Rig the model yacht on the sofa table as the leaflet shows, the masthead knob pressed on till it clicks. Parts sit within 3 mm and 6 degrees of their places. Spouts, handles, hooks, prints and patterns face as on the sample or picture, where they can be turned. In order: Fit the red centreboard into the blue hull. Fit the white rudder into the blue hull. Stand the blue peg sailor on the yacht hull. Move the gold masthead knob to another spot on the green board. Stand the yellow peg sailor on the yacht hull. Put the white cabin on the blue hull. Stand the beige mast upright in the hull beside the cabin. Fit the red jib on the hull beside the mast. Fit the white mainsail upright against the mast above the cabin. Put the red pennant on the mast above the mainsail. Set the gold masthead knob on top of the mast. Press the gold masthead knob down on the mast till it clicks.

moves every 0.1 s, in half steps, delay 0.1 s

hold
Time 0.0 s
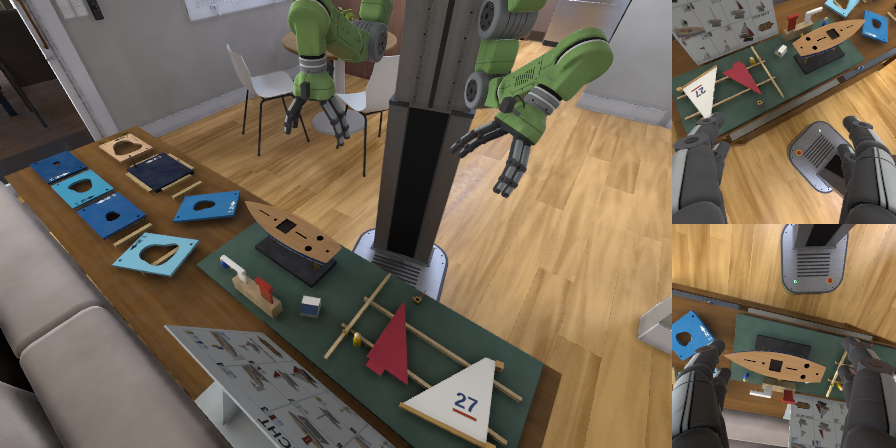C545 R489600433500600500591500459126t518426647i518574647m482574647r482426647e524565495 L579601392447583484465496594126t518574647i518426647m482426647r482574647e606588468

hold
Le500508496
hold
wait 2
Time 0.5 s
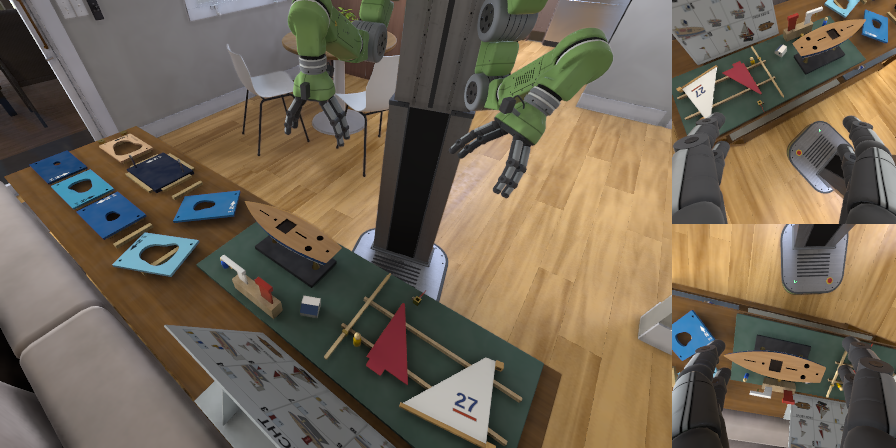C545 R489600432500600500591500459126t518426647i518574647m482574647r482426647e524565495 L579601392447583484465496594126t518574647i518426647m482426647r482574647e606589467

hold
B500499498
B502492486
B505481469
B508470452
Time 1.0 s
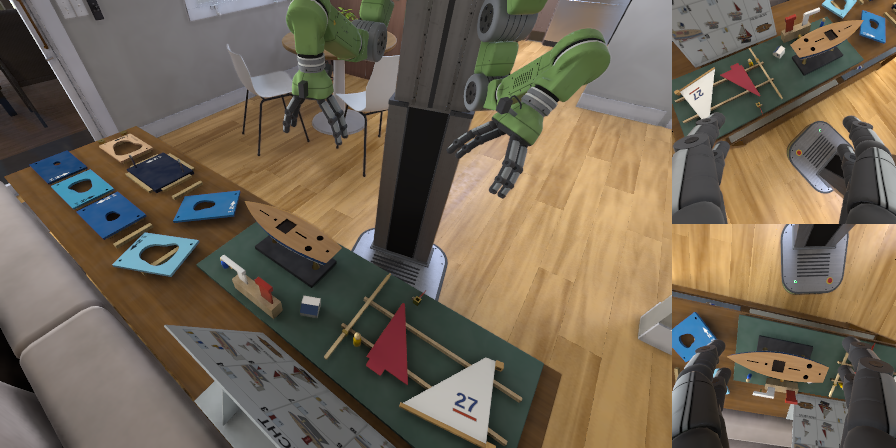C545 R485599436499600500589501455126t518426647i518574647m482574647r482426647e521565498 L574601392446583486469496595126t518574647i518426647m482426647r482574647e602589466

B509465442
R486504504 B509464440
B508467447
B507476461
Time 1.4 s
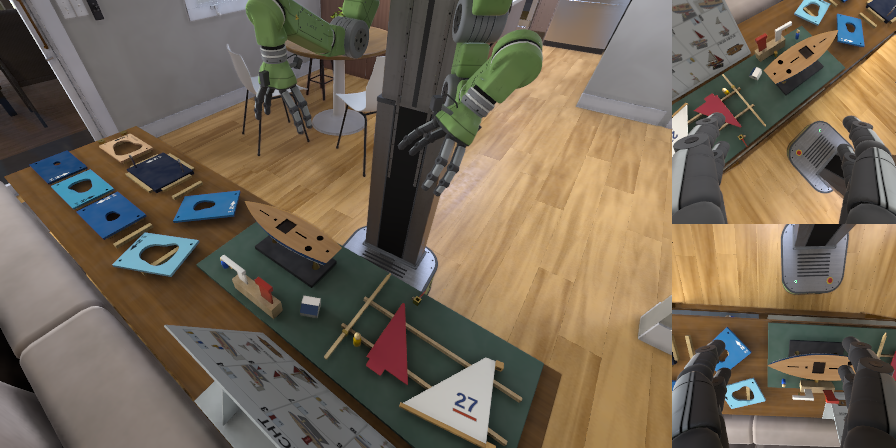C545 R460600456501600500580500440126t518426647i518574647m482574647r482426647e509565510 L540601397446584496486496599126t518574647i518426647m482426647r482574647e584589465

B503488480
hold
hold
hold
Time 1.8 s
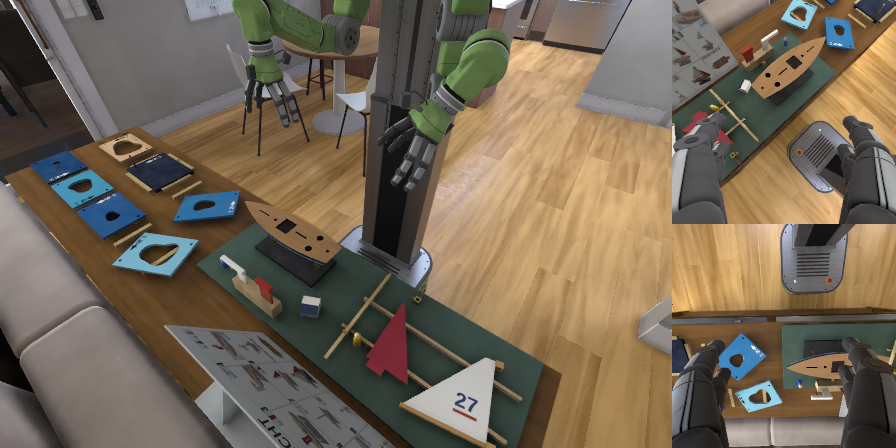C545 R459599460500600500578500438126t518426647i518574647m482574647r482426647e507565513 L536601399445583497489496599126t518574647i518426647m482426647r482574647e580589465

hold
hold
hold
hold
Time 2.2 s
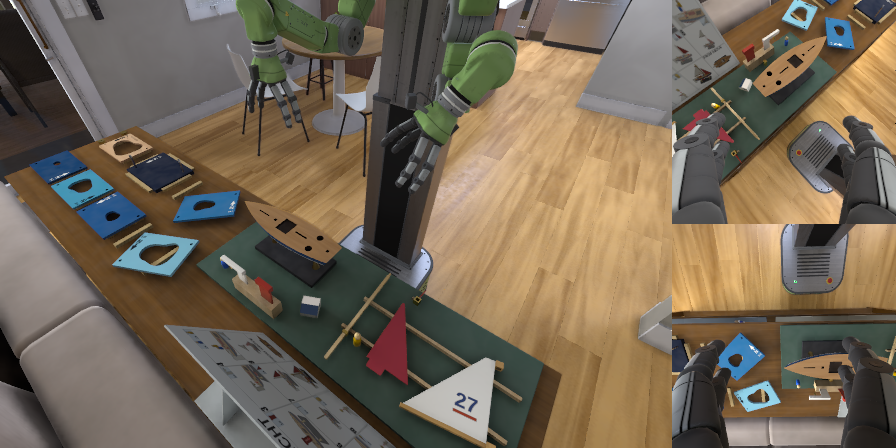C545 R458600460500600500578500438126t518426647i518574647m482574647r482426647e507565512 L535601399445583497489496599126t518574647i518426647m482426647r482574647e580589465

hold
hold
hold
R501506499e500506500 L501506499e500506500
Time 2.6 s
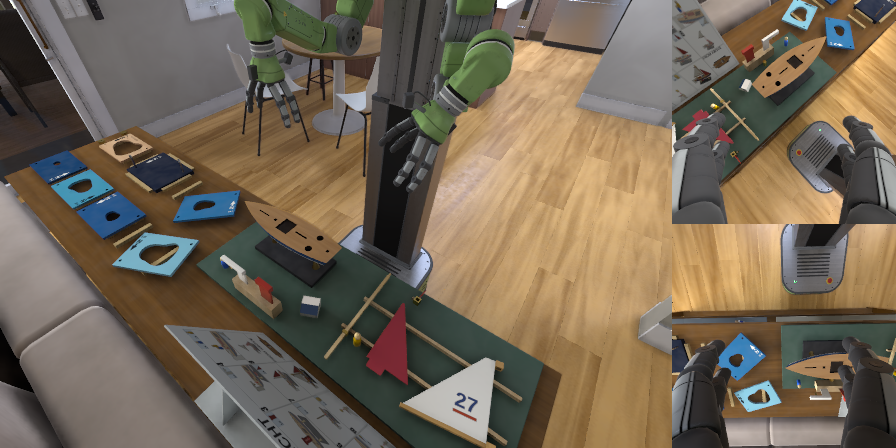C545 R458600460500600500578500438126t518426647i518574647m482574647r482426647e507565512 L536601399445583497489496599126t518574647i518426647m482426647r482574647e580589465

R498520501e500520500 L498520501e500520500
R498536501e500536500 L498536501e500536500
R500548500e500548500 L498546501e501546502
R500554500e500554500 L500554500e500550503
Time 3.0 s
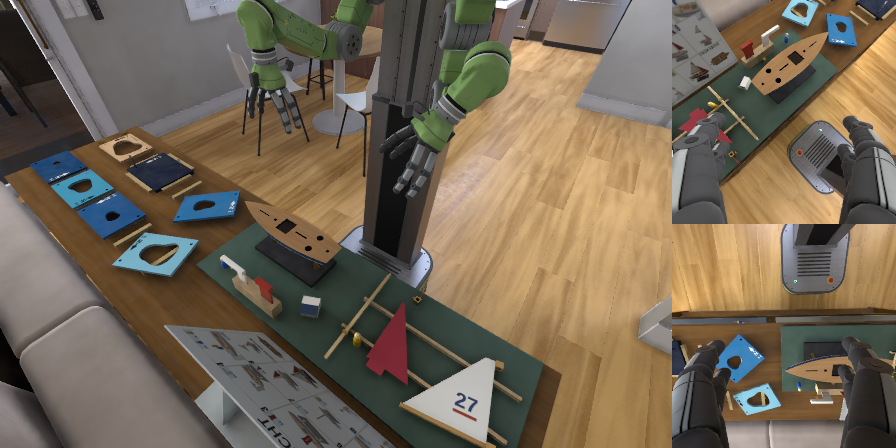C545 R458607460500600500578500438126t518426647i518574647m482574647r482426647e507572512 L535608399445584497489496599126t518574647i518426647m482426647r482574647e580596465

R501552502e500552500 L500554500e500550503
R503544500e500546500 L501546502e500546500
R503534500e500534500 L501532502e500540497
R500518500e500518500 L501516502e499524496
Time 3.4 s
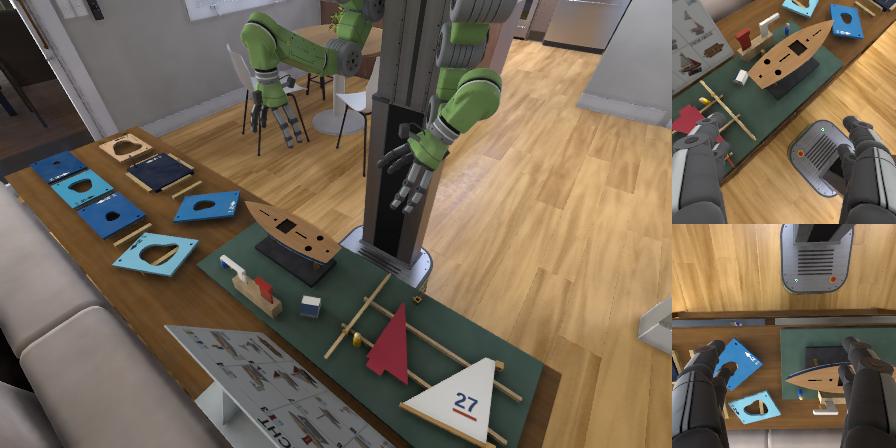C545 R458617460500600500578500438126t518426647i518574647m482574647r482426647e507582512 L535618399445583497489496599126t518574647i518426647m482426647r482574647e580606465

hold
hold
R501500502
hold
Rt500502500i500499500m500499500r500501500
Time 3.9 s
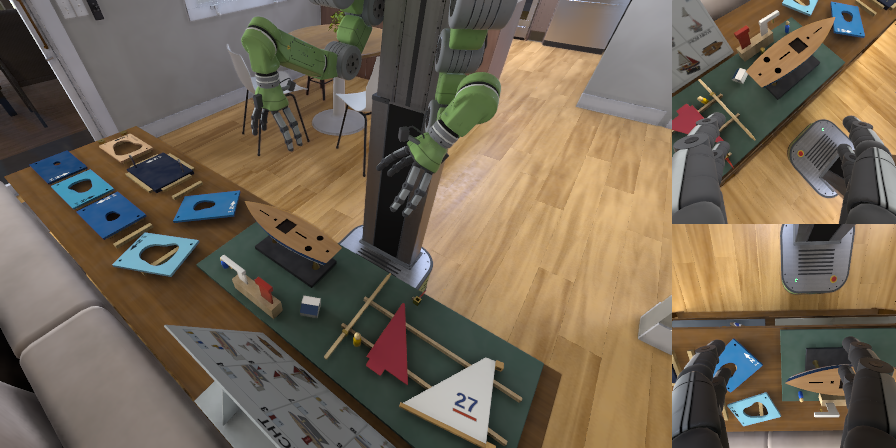C545 R458617460500600500578500438126t518426647i518574647m482574647r482426647e507582512 L535619399445583497489496599126t518574647i518426647m482426647r482574647e580607465

R499502490t500507500i500493500m500493500r500507500
R499504477498500501500t500512500i500488500m500488500r500512500 L500500500
R501510456495500504500t500511500i500489500m500489500r500511500
R500514436492500507500t500508499i500490499m500490499r500510499
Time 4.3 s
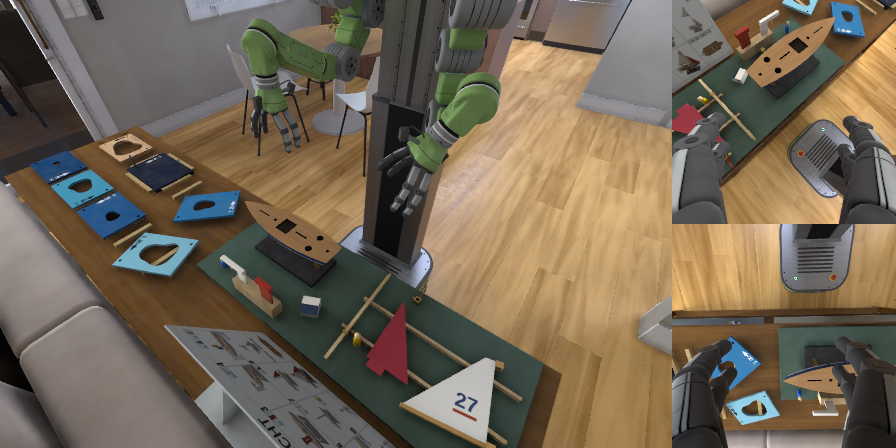C545 R458618455499600499578500438109t518438647i518562647m482562647r482438647e504585510 L535619399445583497489496599126t518574647i518426647m482426647r482574647e580607465

R498518416490500506500t500506500i500489500m500489500r500511500
R499520402490500506500t500505500i500489500m500489500r500511500e465530451
R498522395491500508500t500506500i500489500m500489500r500511500e469518450
R498522392488500508500t500507500i500496500m500496500r500504500e474518446
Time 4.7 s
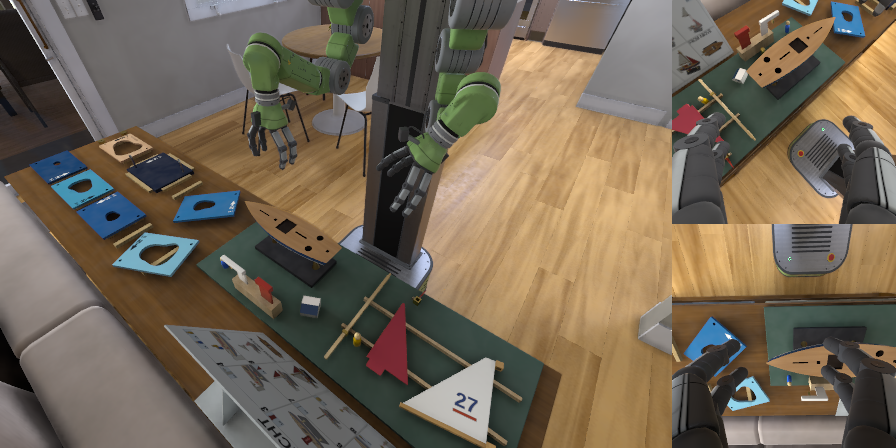C545 R457623435493600493578501438088t518445647i518549647m482549647r482451647e497591500 L535619399445583497489496599126t518574647i518426647m482426647r482574647e580607465

R498522395487500509500t500508500i500496500m500496500r500504500
R498520395487500509500t500501500i500497500m500497500r500503500
R498520395487500509500t500509500i500479498m500479498r500521498
R498522395487500509500t500501500i500499500m500499500r500501500
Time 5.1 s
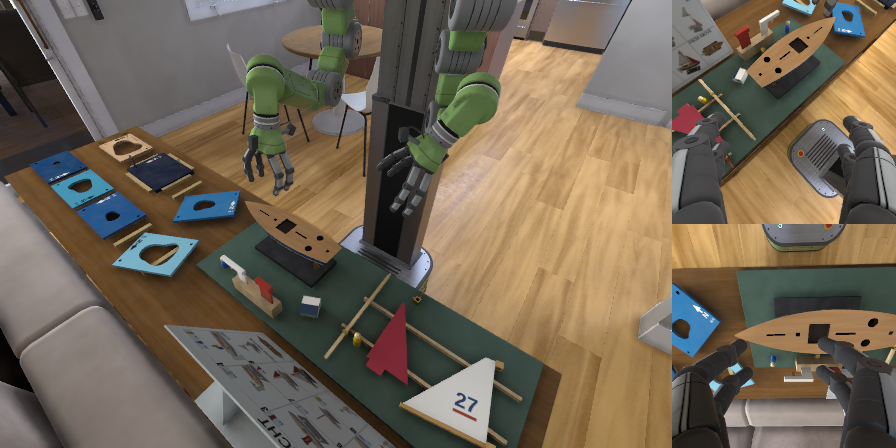C545 R457628412487598486578501437073t518452647i518541647m482541647r482459647e492595486 L535619399445583497489496599126t518574647i518426647m482426647r482574647e580608464

R499522397487500509500t500503500
R499522397487500509500
R499522397485500508500
R499522397485500508500
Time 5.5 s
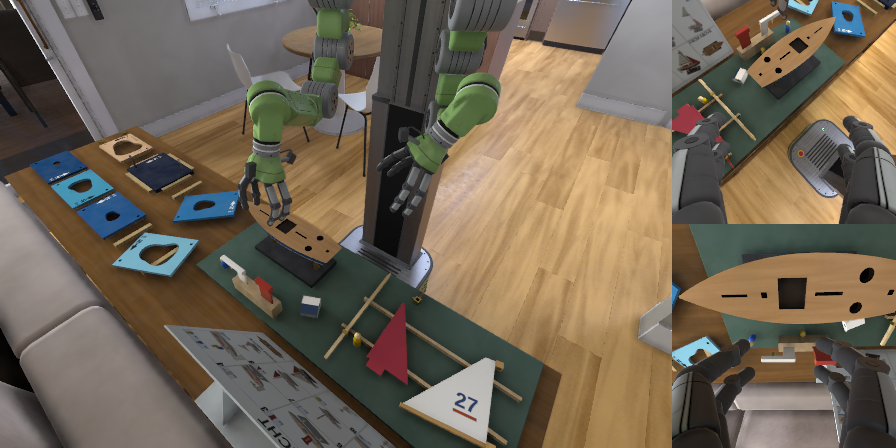C545 R456633388482596478578501437074t518455647i518544647m482544647r482456647e489597472 L535619398445583497489496599126t518574647i518426647m482426647r482574647e580608464

R498522395487500509500
R497522396487500509500
R498526403488500508500
R498530413488500508500
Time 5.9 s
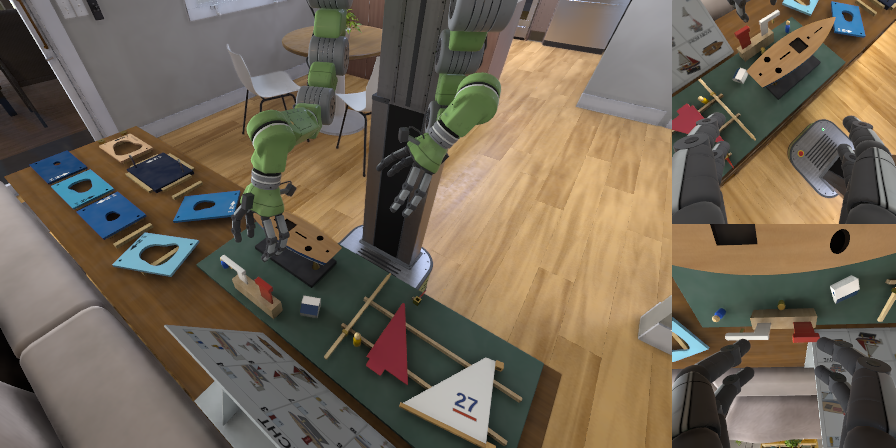C545 R456638366476593471578501437074t518455647i518545647m482545647r482455647e488594458 L535619398445583497489496599126t518574647i518426647m482426647r482574647e580608465

R499532432490500506500
R499532453493500504500
R499528477
R499522493496500501500
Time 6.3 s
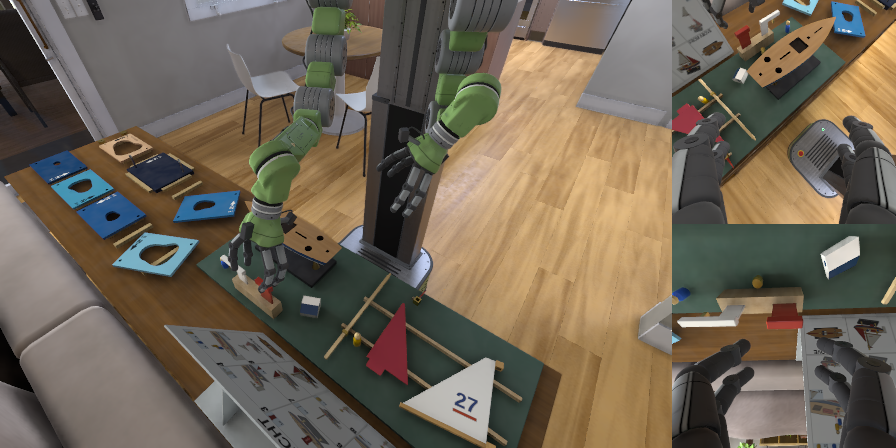C545 R456645354473591468577500437074t518455647i518545647m482545647r482455647e488591450 L535619398445583497489496599126t518574647i518426647m482426647r482574647e580607465

R498512501
hold
hold
hold
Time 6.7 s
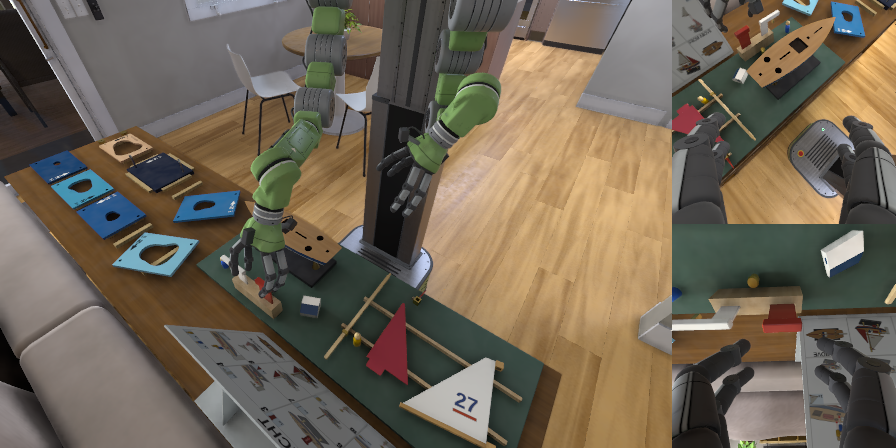C545 R455646354473590466577500437074t518455647i518545647m482545647r482455647e488592451 L535619398445583497489496599126t518574647i518426647m482426647r482574647e580607465

hold
R498498504
hold
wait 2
R503508503498498501500t500504500i500496500m500496500r500504500
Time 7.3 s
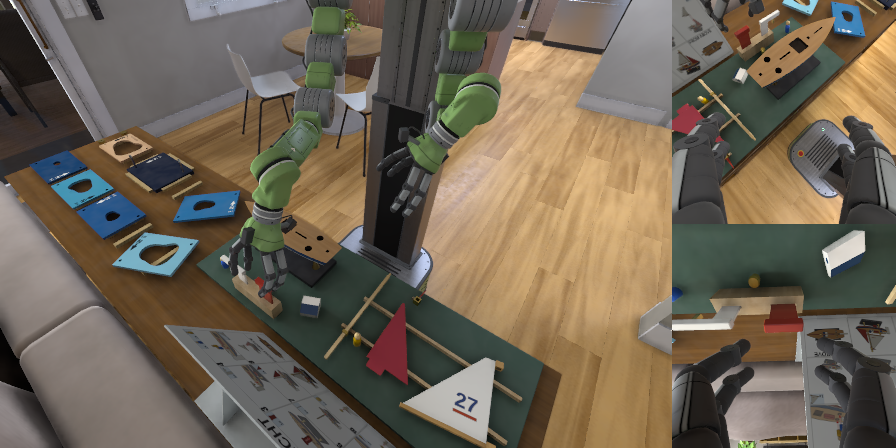C545 R455646354473590466577500437074t518455647i518545647m482545647r482455647e488592451 L535619398445583497489496599126t518574647i518426647m482426647r482574647e580607465

R504520505t500505500i500495500m500495500r500505500
R504526505498500501500t500505500
R503524503t500505500i500495500m500495500r500505500
R500520503t500505499i500493499m500493499r500507499
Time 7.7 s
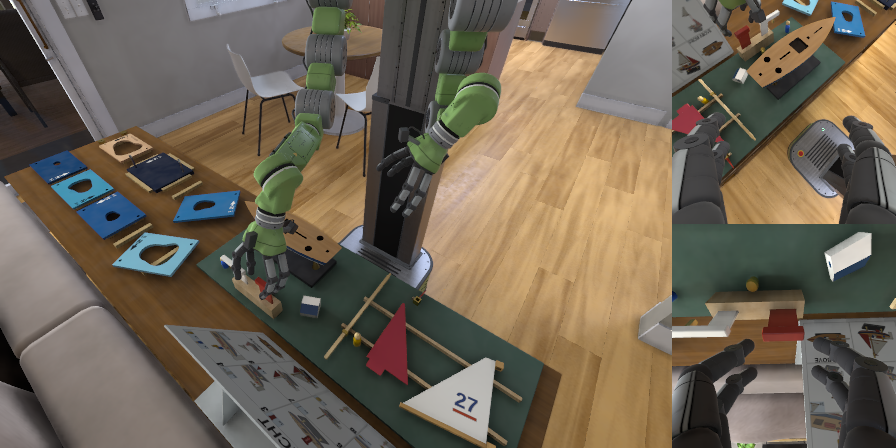C545 R456651355472590465578500437063t518461647i518540647m482540647r482460647e489594452 L535619398445583497489496599126t518574647i518426647m482426647r482574647e580607465

R498512501t500515497i500478496m500478496r500522496
R498506501t500503500i500496500m500496500r500504500
Rt500496501i500505501m500505501r500495501
R501500504t500494501i500508501
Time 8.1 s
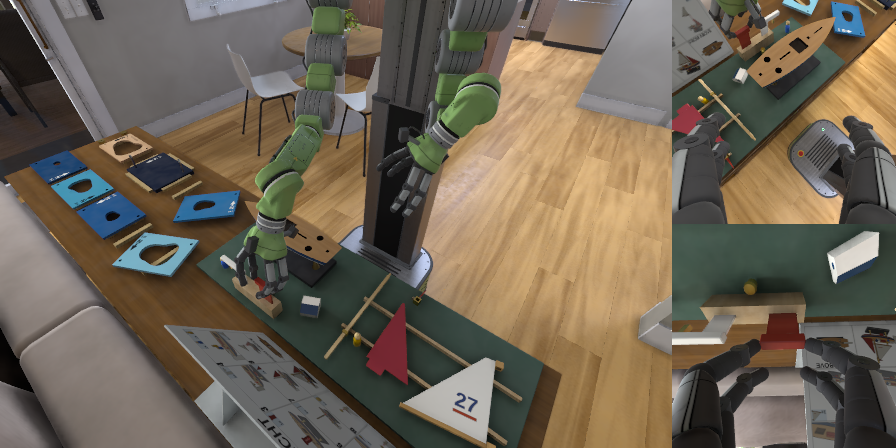C545 R456653354472590465578500437051t518466646i518533646m482531646r482469646e489594452 L535619398445583497489496599126t518574647i518426647m482426647r482574647e580607465

hold
Rt500503500i500497500m500496500r500504500
R501500502t500510500i500489500m500490500r500510500
R501502502t500512500i500488500m500488500r500512500
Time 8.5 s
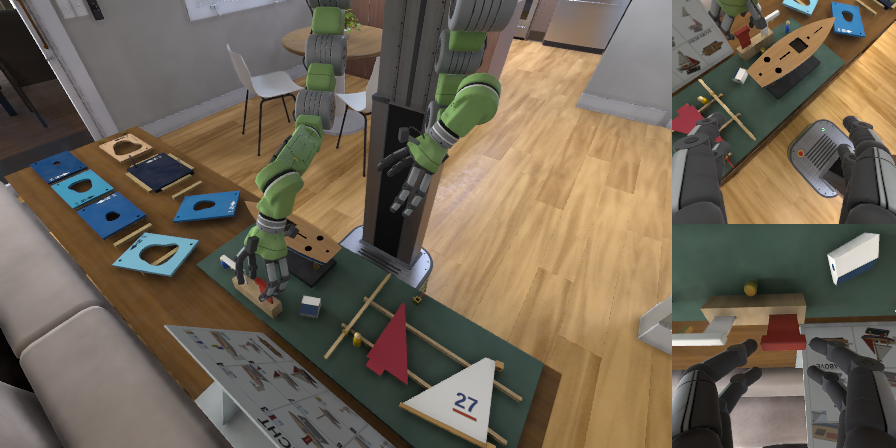C545 R456654355472590465578500437051t518467647i518533647m482532647r482468647e489594452 L535619398445583497489496599126t518574647i518426647m482426647r482574647e580607465

Rt500512500i500488500m500488500r500512500
R500500503t500499500i500501500m500488500r500512500
Rt500504499i500492498m500497499r500503499
Rt500509497i500485496m500495497r500505497
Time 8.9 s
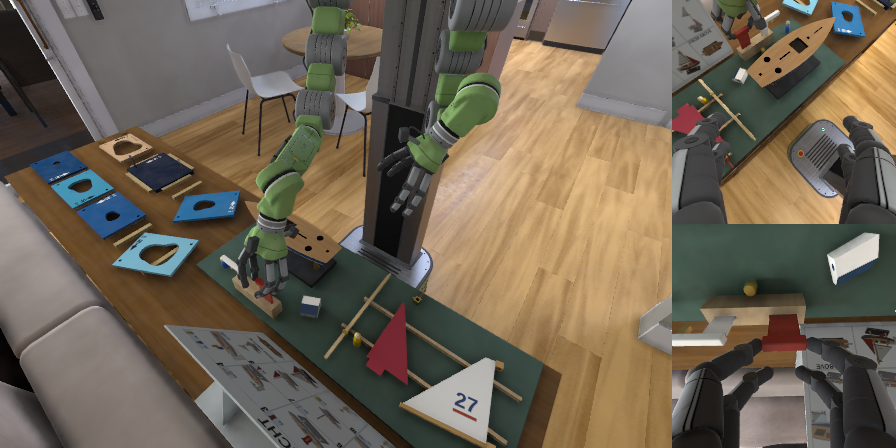C545 R456654355472590465578500437047t518469647i518532647m482519647r482481647e489594452 L535619398445583497489496599126t518574647i518426647m482426647r482574647e580607465

Rt500513496i500482495m500492495r500508495
Rm500493497r500507497
hold
hold
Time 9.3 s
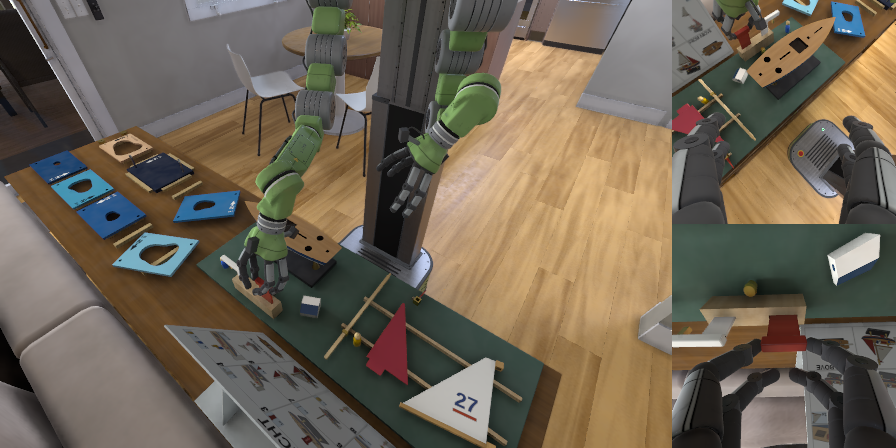C545 R456654355472590465578500437045t518470647i518531647m482512642r482488642e489594452 L535619398445583497489496599126t518574647i518426647m482426647r482574647e580607465

R500492503
R500482503
R501468502
R501458502
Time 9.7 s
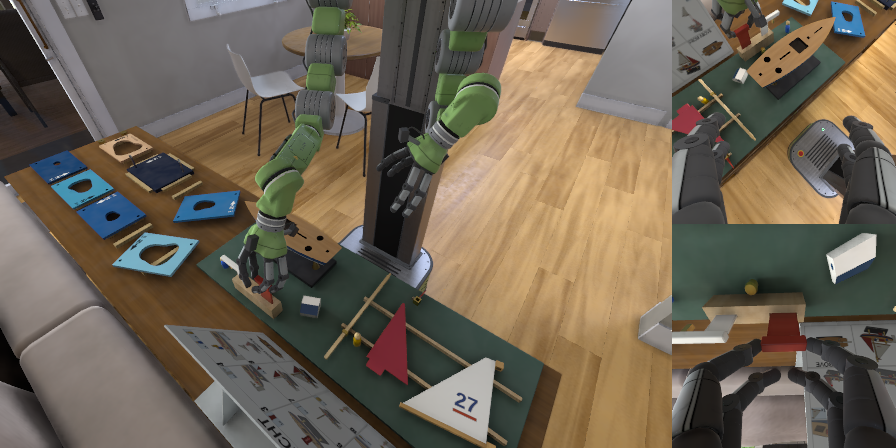C545 R456651355472590465578500437045t518470647i518531647m482512642r482488642e489594452 L535619398445583497489496599126t518574647i518426647m482426647r482574647e580607465

R501446504
R501442507
R506442516
R515446529
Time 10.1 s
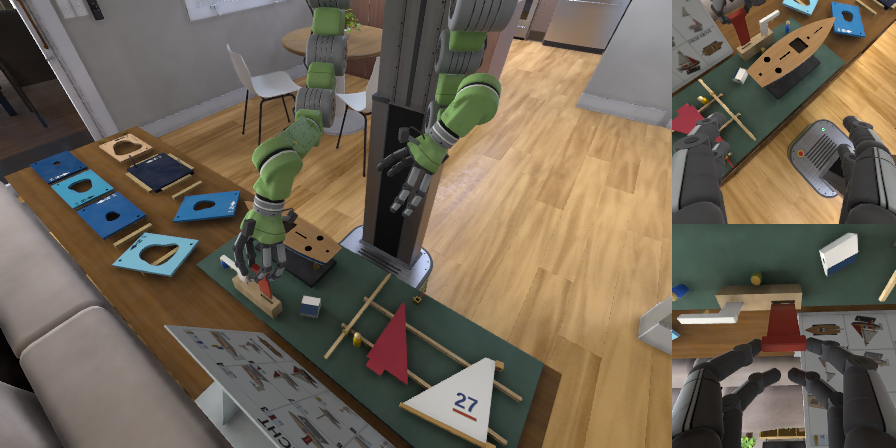C545 R456639356472589465578500437045t518470647i518531647m482512642r482488642e489592453 L535619398445583498489496599126t518574647i518426647m482426647r482574647e580607465

R525452547
R533458562502500499500
R538462573
R542466581503500500500
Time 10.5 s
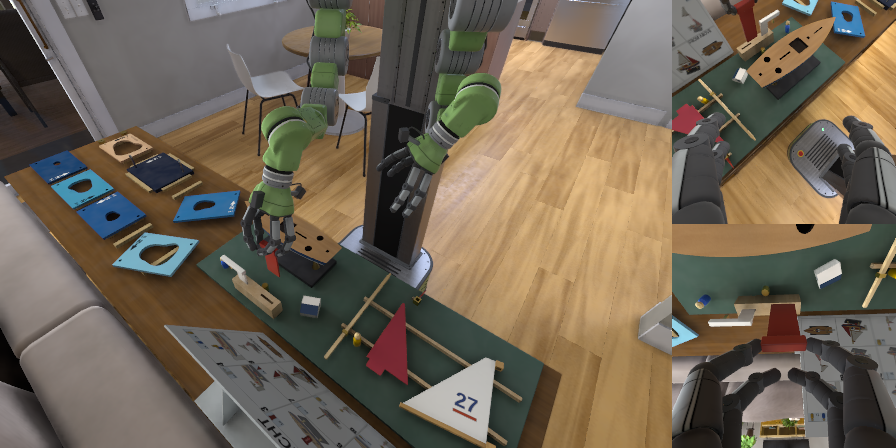C545 R463629368473590465578499437045t518470647i518531647m482512642r482488642e492596463 L535619398445583498489496599126t518574647i518426647m482426647r482574647e580607465

R544468584
R543470579
R538478570503500497500
R530488559
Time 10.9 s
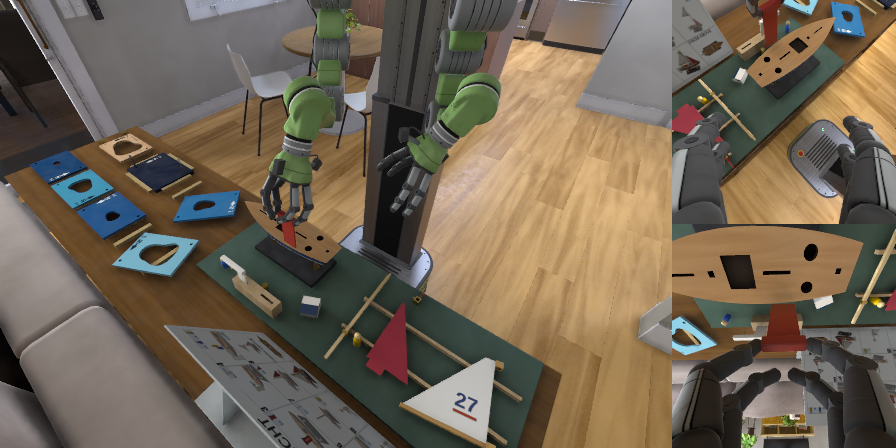C545 R472623384473590466578499437045t518470647i518531647m482512642r482488642e496599475 L535619399445583497489496599126t518574647i518426647m482426647r482574647e580608464

R521500542
R513510526
R508514512
R504512505
